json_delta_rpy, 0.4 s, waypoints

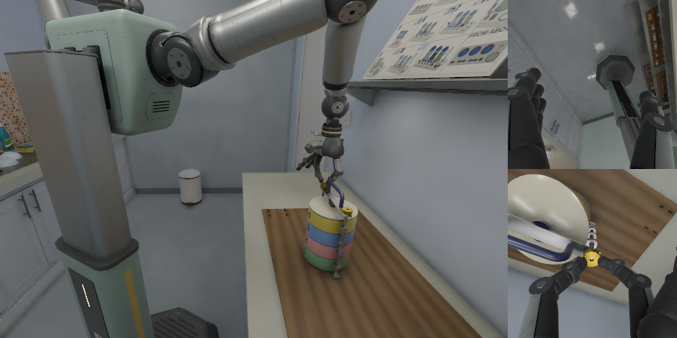R 320 -544 1075, 1 0 -100, 51 86 0, 13, tips 0 -16 145, 23 102 129, 0 15 146, -23 102 129. L 430 361 1371, 0 0 -100, 0 -100 0, 126, tips 0 76 145, 23 -74 147, 0 -74 147, -23 -74 147. Base. Camera -412 -632 1367, 85 40 -35, 44 -90 2

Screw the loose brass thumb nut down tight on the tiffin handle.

{"right": {"position": {"x": -1.0, "y": 0.0, "z": 4.5}, "rotation": {"roll": -0.2, "pitch": 0.3, "yaw": 34.2}, "grip": 0.10, "thumb": {"thumb_x": 0.0, "thumb_y": -0.6, "thumb_z": 0.2}, "index": {"index_x": 0.0, "index_y": 0.1, "index_z": -0.1}, "middle": {"middle_x": 0.0, "middle_y": -0.3, "middle_z": 0.0}, "ring": {"ring_x": 0.0, "ring_y": 0.1, "ring_z": -0.1}}, "left": {"position": {"x": -0.4, "y": 0.7, "z": 0.0}, "rotation": {"roll": 0.0, "pitch": -0.1, "yaw": 0.0}}, "base": {"forward": -0.4, "left": 0.4, "turn_left": 0.0}}
